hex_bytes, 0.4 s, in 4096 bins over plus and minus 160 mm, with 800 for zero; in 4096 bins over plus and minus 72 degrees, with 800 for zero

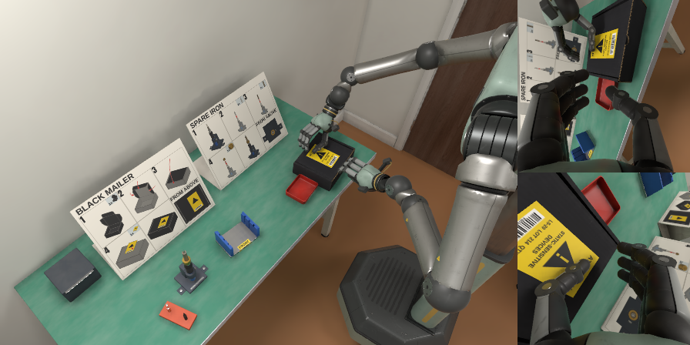R 205 1133 1041, -46 70 -54, -78 -61 -13, 40, tips 0 -29 145, 23 28 146, 0 28 146, -23 28 146. L 324 1066 855, -42 58 70, 57 77 -30, 25, tips 0 11 145, 23 -29 147, 0 -31 146, -23 -29 147. Base. Camera 1232, 0 78 63, 100 0 0

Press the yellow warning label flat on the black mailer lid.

A1D6C580D8008008009A58008008008008008008008008008008008007FC8007FF800800800CDE800800800800800800800800800800800800803802801
